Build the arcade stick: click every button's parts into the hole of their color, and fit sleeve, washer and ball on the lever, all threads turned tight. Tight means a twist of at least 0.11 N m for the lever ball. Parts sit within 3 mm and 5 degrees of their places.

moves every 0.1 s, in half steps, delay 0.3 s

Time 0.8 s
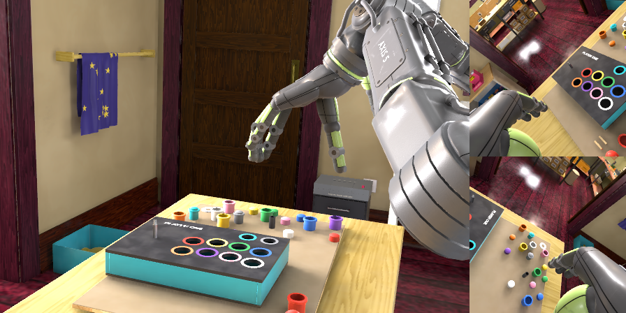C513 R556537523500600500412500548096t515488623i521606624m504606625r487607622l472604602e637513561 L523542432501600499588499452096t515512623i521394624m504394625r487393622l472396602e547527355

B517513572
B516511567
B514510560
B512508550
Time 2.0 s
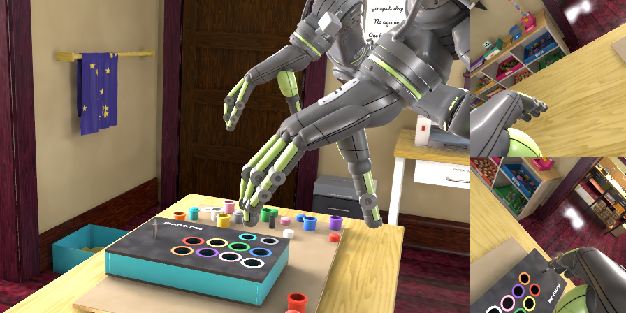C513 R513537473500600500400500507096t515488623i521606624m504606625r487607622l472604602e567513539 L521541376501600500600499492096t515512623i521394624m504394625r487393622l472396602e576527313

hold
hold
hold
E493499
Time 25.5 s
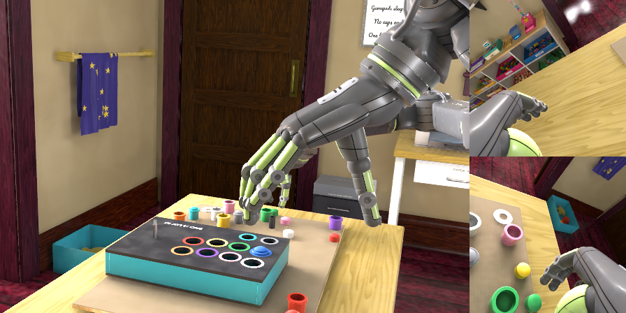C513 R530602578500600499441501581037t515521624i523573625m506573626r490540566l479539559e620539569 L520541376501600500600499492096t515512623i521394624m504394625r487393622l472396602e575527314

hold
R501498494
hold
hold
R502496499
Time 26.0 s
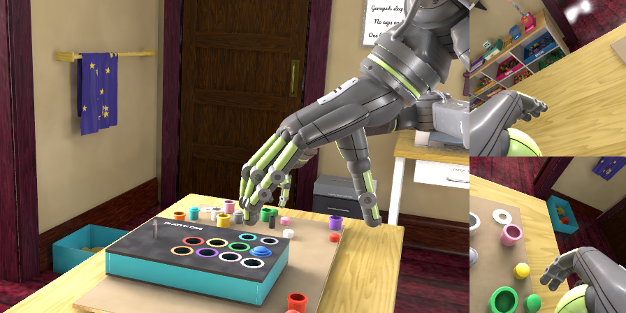C513 R530602578500600500441500581037t515521624i523573625m506573626r490540566l479539559e620539569 L521541376501600500600499492096t515512623i521394624m504394625r487393622l472396602e575527314

hold
R502500499t500506500i500496500m500495500
R502514499
R502530496500502500500t500505500i500496500m500495500
R502528496t500505500i500496500m500494500
R502518499t500504500i500496500m500495500
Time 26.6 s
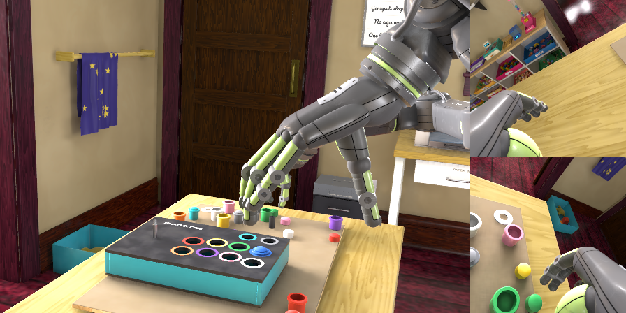C513 R530602577500600500441500581035t515522625i523572625m506572626r490540566l479539559e620539569 L521541376501600500600499492096t515512623i521394624m504394625r487393622l472396602e575527314

R502506499t500504500i500496500m500494500
Rt500504500i500495500m500494500
Rt500499500m500500499
R502494499i500495500m500501499
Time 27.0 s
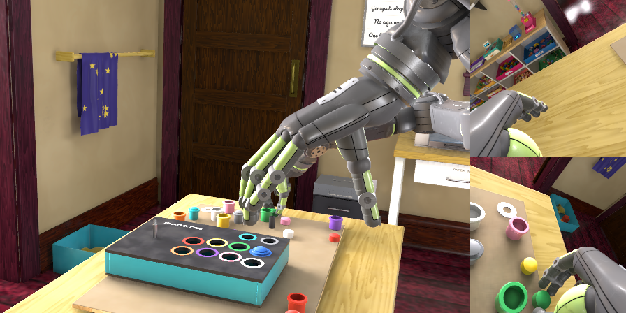C513 R530608577500600500441500581021t515529625i523566625m506564626r490540566l479539559e619540569 L520541376501600500600499492096t515512623i521394624m504394625r487393622l472396602e575527314

R502474499t500506499i500499500m500496499
R500452497501498502500t501513497i500498499m500493499r500500498l500500499
R494438484501486502500t501512497r500500497l501500497
R486440467500474500500t500511497i499496498m500494497
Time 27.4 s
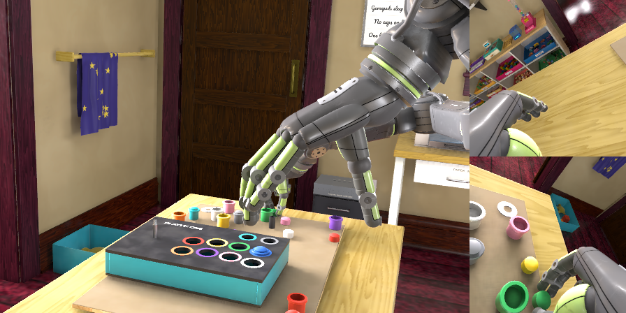C513 R530608577500600500441500581020t515528625i524562626m506563625r490540566l479539559e618540569 L521541376501600500600499492096t515512623i521394624m504394625r487393622l472396602e575527314

R480466457500470500500t500511497i499495498m500493497r500500497l501501498
R479494455500472500500r500500497l500500498
R483512467500480500500m499493497r500500497l500500498
R492516481500486500500t500512497r500500497l500500498
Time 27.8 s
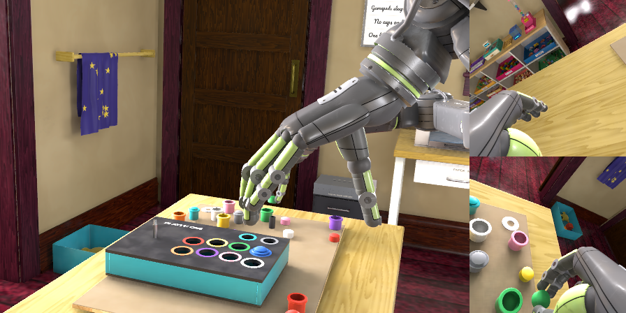C513 R528597574500600500434500575016t516531625i524563625m506562626r490540563l479539557e620538569 L521541376501600500600499492096t515512623i521394624m504394625r487393622l472396602e575527314

R499510493
Rm500493497r500501498l500501498
R502498499
hold
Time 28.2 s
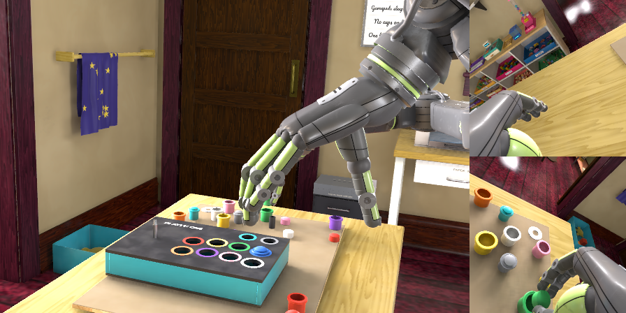C513 R524598567500600500423500564016t516531625i524562625m506561626r491540559l479540554e618539569 L520541376501600500600499492096t515512623i521394624m504394625r487393622l472396602e575527314

Rr499501499l500501499
R503500500
R503504500l500501499
R503508500m500492497r500501499
R503510500
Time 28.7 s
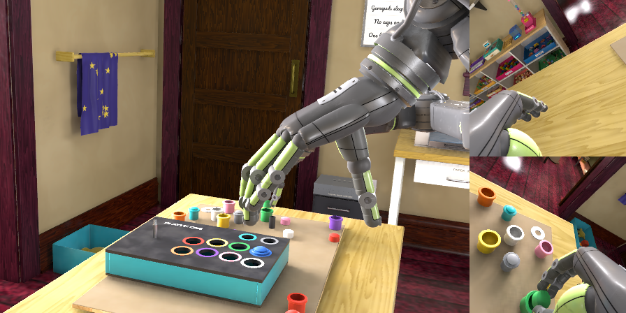C513 R524599567500600500422500563016t516531625i524562625m506561625r490541557l478541552e618539569 L520541376501600500600499492096t515512623i521394624m504394625r487393622l472396602e575527314

R502508499t500513496r500501499
R502504499i499495499
hold
R502498499r500501500
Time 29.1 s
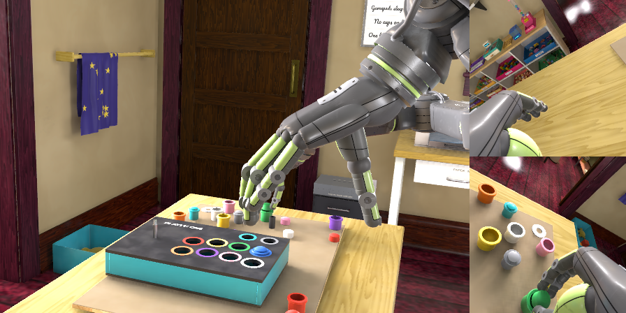C513 R524601567500600500422500563016t516531625i524562625m507561626r490542556l478542551e618539569 L520541376501600500600499492096t515512623i521394624m504394625r487393622l472396602e575527314

R502498499t500514496m499491496
Ri499494498
Rt500511497i499496499m500493497
R502496499t500504499i500499499m500498499
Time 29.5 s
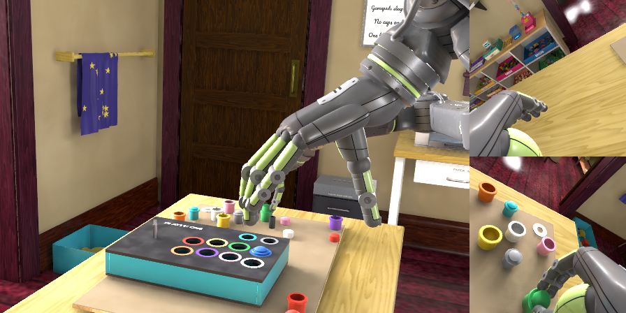C513 R524602567500600500422500563016t516531625i524562625m507561626r490543556l478542551e618539569 L520541376501600500600499492096t515512623i521394624m504394625r487393622l472396602e575527314

R502494499t500499500i500501500m500501500
R502492499t500497500i500503500m500503500
R502490499t500495500i500505500m500505500
Rt500489499i500511500m500513499r500498503l501498502
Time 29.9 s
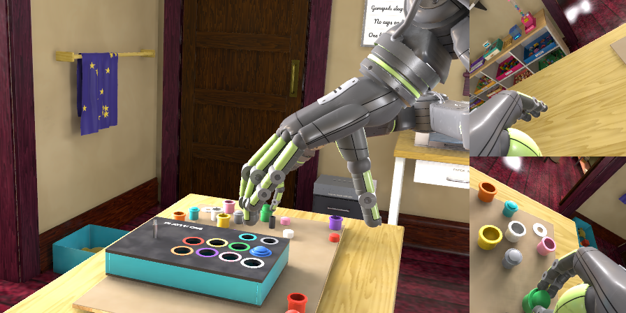C513 R524602567500600500422500563017t516530625i524563625m506562626r490543556l478542551e618539569 L520541376501600500600499492096t515512623i521394624m504394625r487393622l472396602e575527314

R502498499t499492500i500508500m500510500r500499503l500499503
R503512497m500505500r500498506l500498505
R502524496r500499504l500499503
R502518496
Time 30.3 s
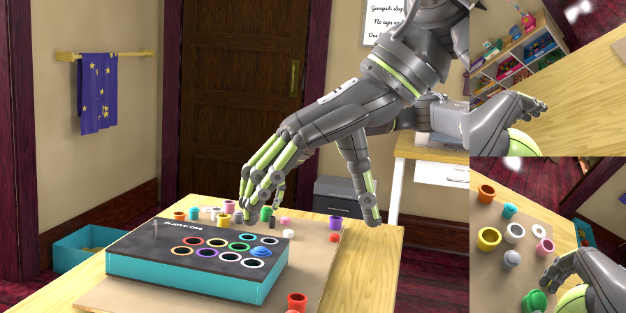C513 R524601567500600500422500563035t516522624i524572625m506572625r490542558l479541552e618539569 L520541376501600500600499492096t515512623i521394624m504394625r487393622l472396602e575527314

Rr500500502l500500502
Rr500500502
Rr500500502
Rt500506500i500496500m500495500r500500503l501499502
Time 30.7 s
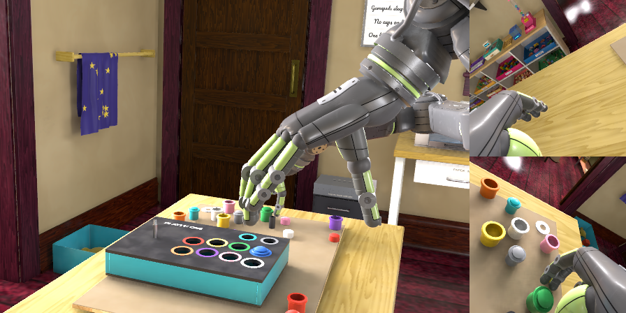C513 R524605567500600500422500563040t515519625i524574625m506574625r490541562l478540556e618540569 L520541376501600500600499492096t515512623i521394624m504394625r487393622l472396602e575527314

R502498499
R502500499t500506500i500496500m500495500
Rt500505500i500496500m500495500
Rt500500499i500496500m500499500
Rt500502499i500501500m500499499
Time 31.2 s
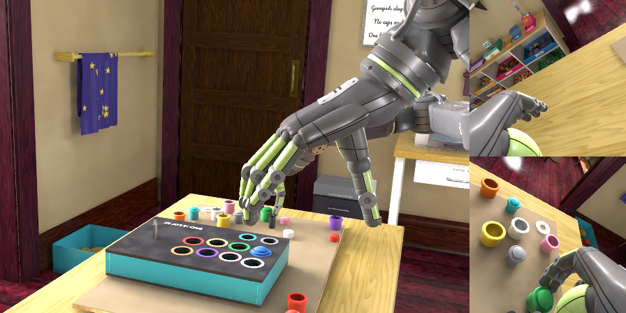C513 R524605567500600500422500563031t515524625i524570625m506570625r490541566l479539559e618540569 L520541376501600500600499492096t515512623i521394624m504394625r487393622l472396602e575527314

Rt500508498i500499499m500497498r500500499
R502494499t501514497i499496499m500494498r500500497l501500498
R502488499t501514497i499494499
R502470499m500493498r500500497l501500497
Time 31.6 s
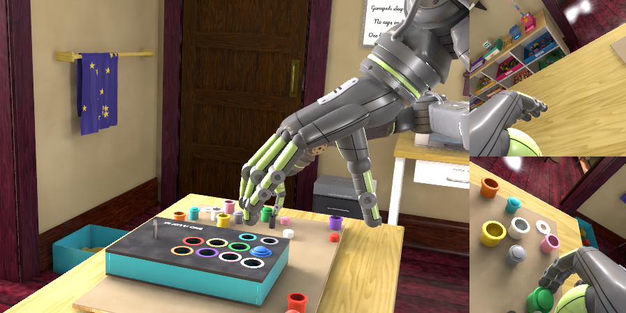C513 R524605567500600500422500563029t515524624i524569625m506569625r490541566l479539559e618540569 L521541376501600500600499492096t515512623i521394624m504394625r487393622l472396602e575527314

R501454492500498500500r500500497
R494446461500492500500r500500497l501500497
R484448425500484500500r500500497
R478456404500480500500r500500497l500500498
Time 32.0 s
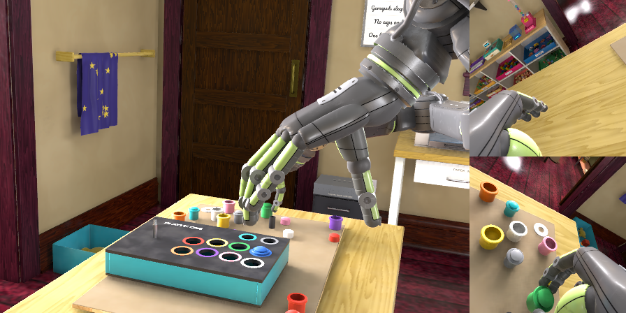C513 R524601566500600500422500563027t515527624i524569625m506568625r490540563l479539557e618540569 L520541376501600500600499492096t515512623i521394624m504394625r487393622l472396602e575527314

R477464400500480500500
R478470398502480499500r499501497l500501498
R478474398500480500500
R477478397500480500500e438498484
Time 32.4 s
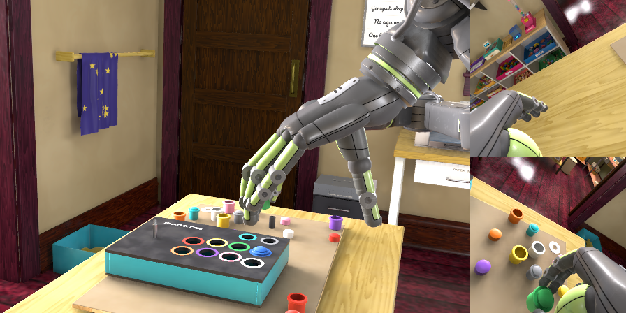C513 R521591551500600500416500554027t515527624i524568625m506568625r491540559l479539554e614539569 L521541376501600500600499492096t515512623i521394624m504394625r487393622l472396602e575527314

R477482397500480500500r500501499l500501499
R479486396500480500500
R479492396500480500500
R477496397500480500500r500501499l500501500
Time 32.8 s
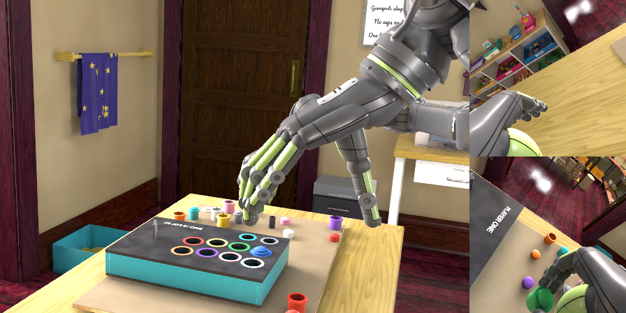C513 R515586529500600500409500541027t515527624i524568625m506568625r490541557l479540552e602540566 L520541376501600500600499492096t515512623i521394624m504394625r487393622l472396602e575527314

R478500399500480500500
R480506407498482501500e437506459
R482510419498484501500e447504461
R487510441500488500500e461502472
